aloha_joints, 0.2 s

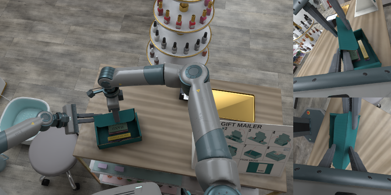R joints 85 12 -102 84 -83 79 -17, 578 10 173, -18 1 -98, 98 -4 -18, 45. L joints 71 48 -104 97 -36 24 -104, 595 91 148, 12 -85 -51, -96 3 -28, 7. Torso joints 834. Base. Camera 34 -37 1339, 46 -8 -88, -20 -98 -1
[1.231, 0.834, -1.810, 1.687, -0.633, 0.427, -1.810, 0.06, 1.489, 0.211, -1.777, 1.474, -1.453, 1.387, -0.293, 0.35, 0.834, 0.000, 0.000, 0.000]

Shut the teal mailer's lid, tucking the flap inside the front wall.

[1.229, 0.851, -1.817, 1.709, -0.636, 0.396, -1.800, 0.21, 1.487, 0.213, -1.778, 1.478, -1.457, 1.382, -0.291, 0.34, 0.834, 0.000, 0.000, 0.000]
